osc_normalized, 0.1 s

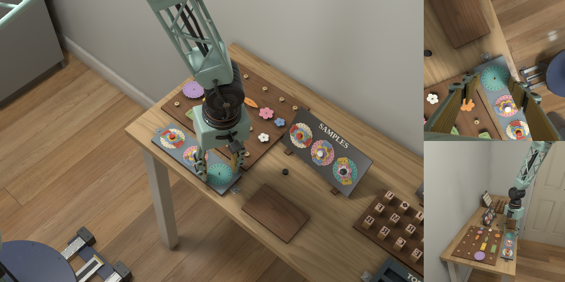R 623 -420 41, 0 3 -100, -86 52 1, 74. Base. Camera 75 -903 1185, 43 40 -81, 67 -74 -1

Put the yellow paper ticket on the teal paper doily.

[0.001, -0.001, 0.041, 0.000, 0.000, 0.000, 0.16, 0.000, 0.000, 0.000]
